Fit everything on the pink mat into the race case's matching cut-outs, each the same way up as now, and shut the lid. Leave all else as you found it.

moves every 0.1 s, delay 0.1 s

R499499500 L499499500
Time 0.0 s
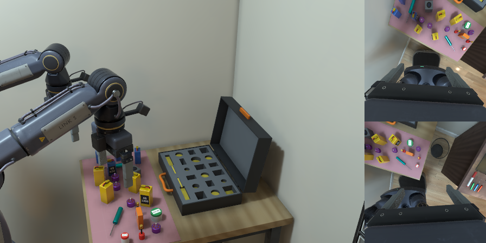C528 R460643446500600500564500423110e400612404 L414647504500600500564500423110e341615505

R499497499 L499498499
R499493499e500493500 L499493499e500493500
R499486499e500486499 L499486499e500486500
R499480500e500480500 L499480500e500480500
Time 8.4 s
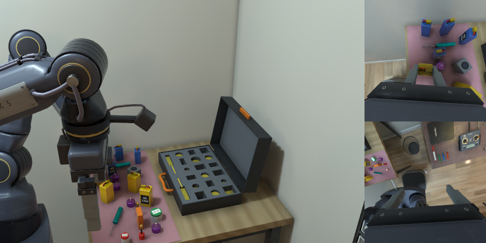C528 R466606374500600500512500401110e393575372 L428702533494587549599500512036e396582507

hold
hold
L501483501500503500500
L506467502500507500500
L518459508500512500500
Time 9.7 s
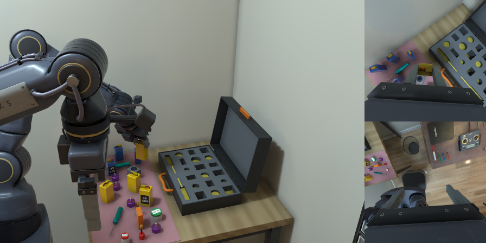C528 R466606374500600500512500401110e393575372 L469684550524587543587500451036e395582509

L555499522500526499500
L556499522500525500500
L556499523501524500500
L557499523501523499500
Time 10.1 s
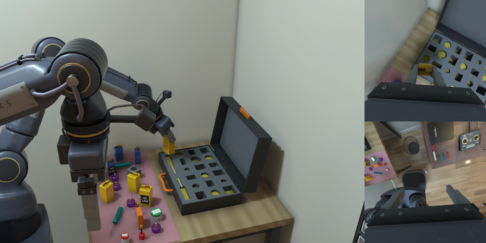C528 R466606374500600500512500401110e393575372 L496684561539587530560500420036e409593520

L556500522500522499500
L554503521500519499500
L550507520500517499500
L535513514500512499500
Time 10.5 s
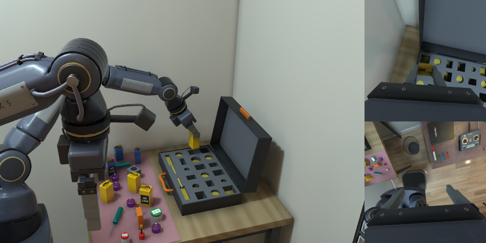C528 R466606375500600500512500401110e393575372 L519686570546587517535500406036e422612532

L518516508500507499500
L506510502501503499500
hold
hold
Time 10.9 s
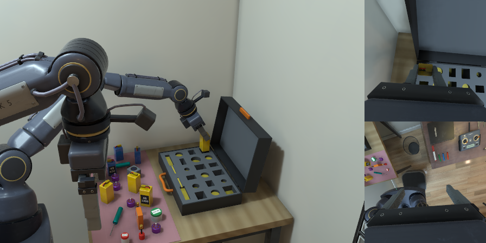C528 R466606375500600500512500401110e393575372 L524690572548586515529500404036e426619534

hold
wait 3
L499499498
hold
hold
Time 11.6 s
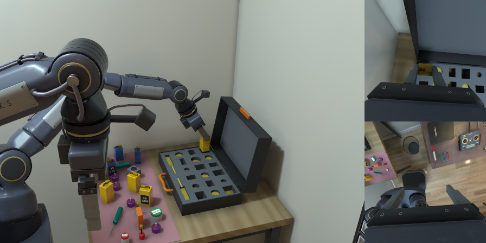C528 R466606375500600500512500401110e393575372 L524691572548587515529500404036e426619534

hold
L499499499499500500500
L499501499
L498503499
L499505499
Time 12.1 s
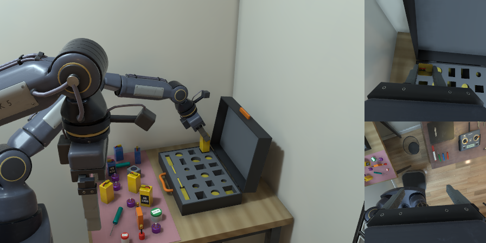C528 R466606375500600500512500401110e393575372 L524691572548587514529499404036e426619534

L499509500
L499513500
L499515499
L499513499
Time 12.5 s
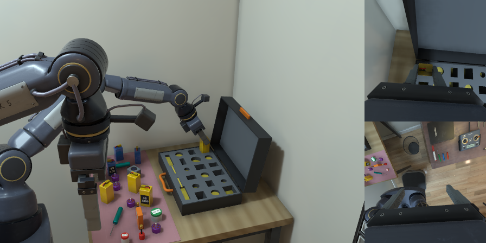C528 R466606375500600500512500401110e393575372 L524696572548587514529499404036e427621535

L499509499
L499506499500500500511
L499502499
L499500500
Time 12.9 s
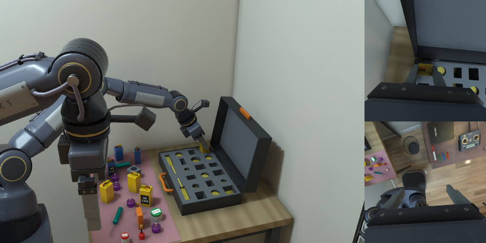C528 R466606375500600500512500401110e393575372 L524701572548587514529499404036e427623536

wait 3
L499499499
hold
hold
L496486499500499500500
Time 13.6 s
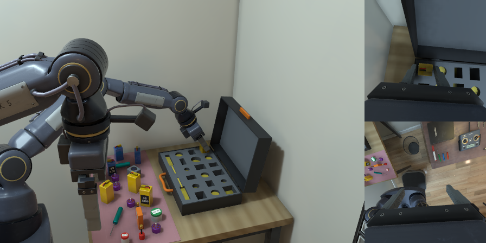C528 R466606375500600500512500401110e393575372 L524701572548587514529499404047e427623536

L490474499500496500500
L473476498500486500500
L456489496500477501497
L451495496500472500500
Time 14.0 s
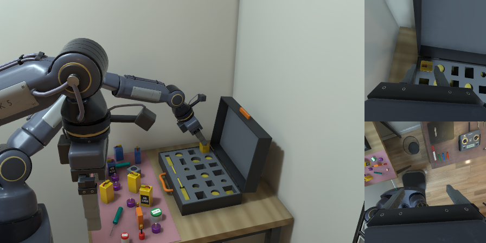C528 R466606375500600500512500401110e393575372 L516694572545587520542499409047e421610531

L452497497500470500500
L455499498500470501500
L456499498500470501500e499479472
L457499498500470501500e500484475
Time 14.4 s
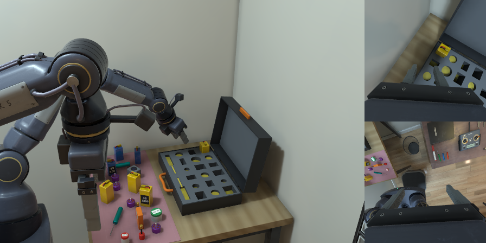C528 R466606374500600500512500401110e393575372 L499693571535587535572499431044e419599521

L457499497501469501500e501487476
L456500496501469501500e501489477
L455500496500470500500e500490480
L453501496500471500500e498491484
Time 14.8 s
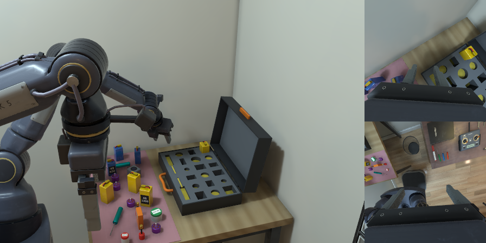C528 R466606374500600500512500401110e393575372 L480693569516587547595500469044e418593511

L452502495500473501500
L460503495500479501500
L472504496500486500500
L486503498
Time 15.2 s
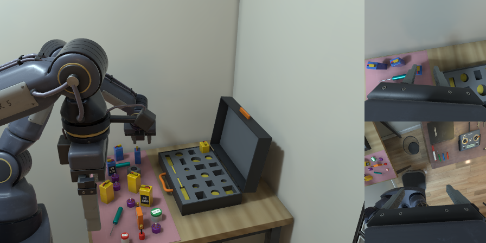C528 R466606374500600500512500401110e393575372 L461694567496587550600500509044e417589505

hold
hold
hold
hold
L499508499500499501500
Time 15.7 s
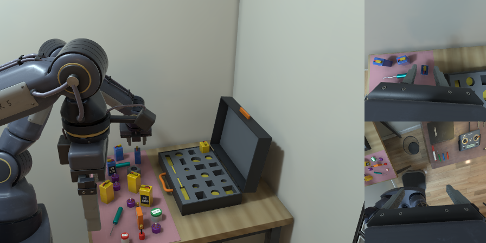C528 R466606374500600500512500401110e393575372 L458695567494587549599500512044e416589505

L499518499
L499521500
L498518500500500500470
L498511499
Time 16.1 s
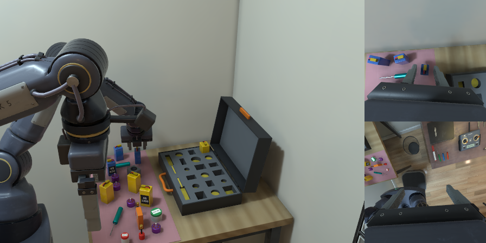C528 R466606374500600500512500401110e393575372 L458701567493587549599501513044e421592505

L499505499
hold
L500500500
hold
